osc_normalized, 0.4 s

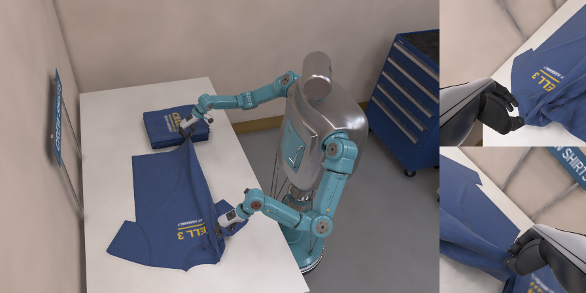R 565 -313 938, 0 0 -100, 100 2 0, 0, tips 16 38 124, 21 53 126, 3 52 124. L 528 294 941, 0 0 -100, -100 -2 0, 23, tips 15 -28 124, 21 -66 126, 4 -66 125. Base. Camera 825 1092 2258, -21 -68 -70, -96 26 4

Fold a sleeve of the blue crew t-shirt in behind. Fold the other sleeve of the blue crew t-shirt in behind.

[-0.046, 0.040, -0.130, 0.000, 0.000, 0.000, 1.00, 0.000, 0.000, 0.000, 0.000, 0.000, 0.000, 0.000, 0.000, 0.000, -0.165, -0.194, -0.149, 0.000, 0.000, 0.000, 0.50, 0.000, 0.000, 0.000, 0.000, 0.000, 0.000, 0.000, 0.000, 0.000, 0.000, 0.000, 0.000]
